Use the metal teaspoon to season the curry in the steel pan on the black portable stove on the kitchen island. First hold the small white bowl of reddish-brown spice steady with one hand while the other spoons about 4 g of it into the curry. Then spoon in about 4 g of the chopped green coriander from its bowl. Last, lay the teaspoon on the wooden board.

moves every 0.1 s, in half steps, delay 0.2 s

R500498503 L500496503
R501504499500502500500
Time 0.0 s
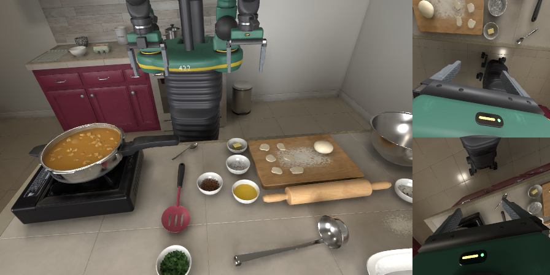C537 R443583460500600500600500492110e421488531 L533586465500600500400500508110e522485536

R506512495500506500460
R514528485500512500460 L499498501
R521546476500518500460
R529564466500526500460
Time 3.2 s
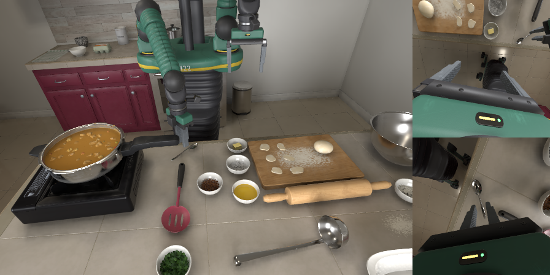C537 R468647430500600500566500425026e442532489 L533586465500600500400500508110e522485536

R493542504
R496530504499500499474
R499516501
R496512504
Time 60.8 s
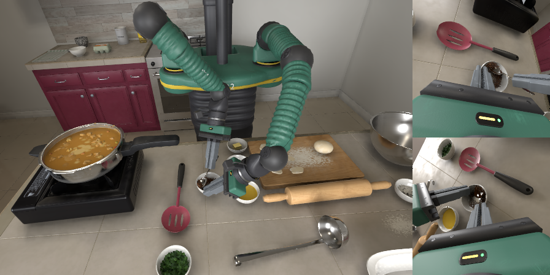C537 R496646394480580443422522559006e460529422 L492651372431570518505479598005e565561421

R512498508483496537500
R514488506479500522500
R514486504482500510500
R514488501488500508500e524518503
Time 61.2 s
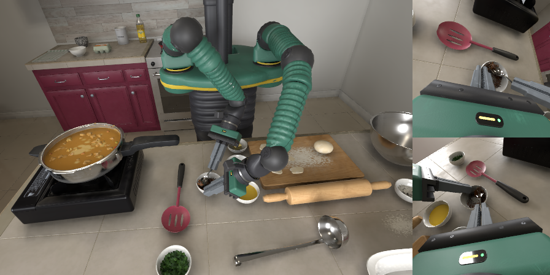C537 R498647395459563434415500553006e484539421 L493651372431570518505479598005e565561421

R514486498485500508500
R514486501481500512500
R508486500484500509500
R504486502491500505500
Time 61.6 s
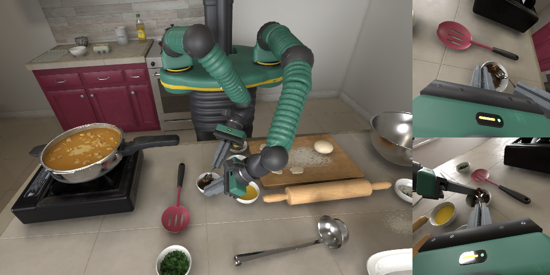C537 R501645394455552428415500553006e492544422 L493651372431570518505479598005e565561421

hold
hold
hold
hold
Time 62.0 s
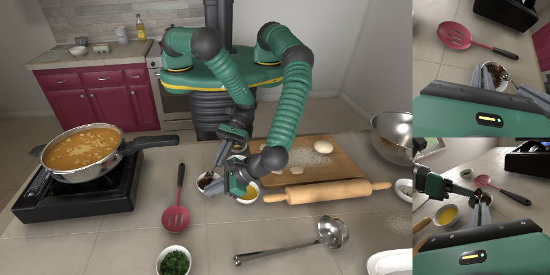C537 R502643394453546425415500553006e497546424 L493651372431570518505479598005e565561421

hold
R496484501
R493470501500504500500
R489450502500510500500
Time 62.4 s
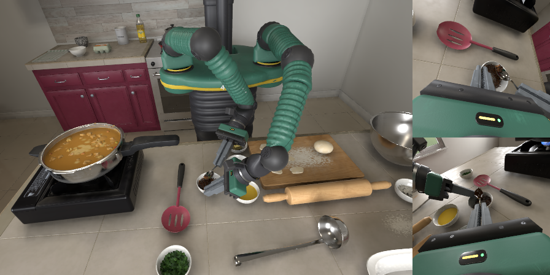C537 R502643394453546425415500553006e497546424 L493651372431570518505479598005e565561421

R484428501499512499500e471446504
R482410500499516499500e463436507
R479398500499518501500e462428515
R475394499499518501500e462426524
